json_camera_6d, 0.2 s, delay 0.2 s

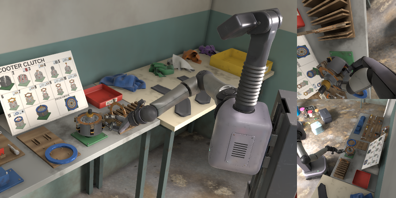R -181 95 1542, -96 -25 11, -17 86 48, 9, tips 13 23 104, 13 52 105, 5 37 62, -8 34 55. Base. Camera 919, 10 -88 -47
{"arm": {"position": [-0.181, 0.095, 1.542], "rotation": [0.209, -0.441, 0.873, -0.170, 0.863, 0.476], "gripper": 0.009, "thumb": [0.013, 0.023, 0.104], "index": [0.013, 0.052, 0.105], "middle": [0.005, 0.037, 0.062], "ring": [-0.008, 0.034, 0.055]}, "base": [0.000, 0.000, 0.000]}

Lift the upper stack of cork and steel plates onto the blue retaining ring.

{"arm": {"position": [-0.180, 0.095, 1.541], "rotation": [0.211, -0.439, 0.873, -0.443, 0.753, 0.486], "gripper": 0.009, "thumb": [0.013, 0.023, 0.104], "index": [0.013, 0.053, 0.105], "middle": [0.005, 0.037, 0.062], "ring": [-0.008, 0.034, 0.055]}, "base": [0.000, 0.000, 0.000]}
